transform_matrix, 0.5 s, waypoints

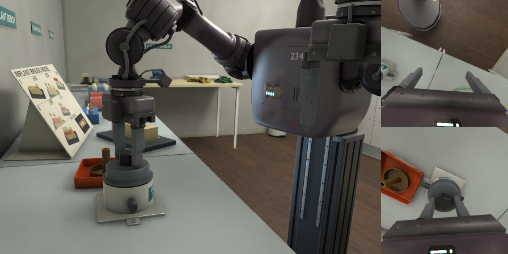R 572 -18 107, 0 0 -100, -19 98 0, 46. L 449 352 230, 0 0 -100, 0 100 0, 110. Base. Camera 829 548 310, -57 -79 -23, -81 58 2
right matrix: -0.982 -0.188 0.000 0.572 -0.188 0.982 0.003 -0.018 0.000 0.003 -1.000 0.107; gripper: 0.046
left matrix: -1.000 0.000 -0.002 0.449 0.000 1.000 -0.002 0.352 0.002 -0.002 -1.000 0.230; gripper: 0.110
base: 0.000 0.000 0.000

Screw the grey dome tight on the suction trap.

right matrix: -0.759 -0.651 -0.004 0.572 -0.651 0.759 0.000 -0.018 0.003 0.003 -1.000 0.107
left matrix: -1.000 0.000 -0.001 0.449 0.000 1.000 -0.001 0.352 0.001 -0.001 -1.000 0.230
base: 0.001 0.000 0.000
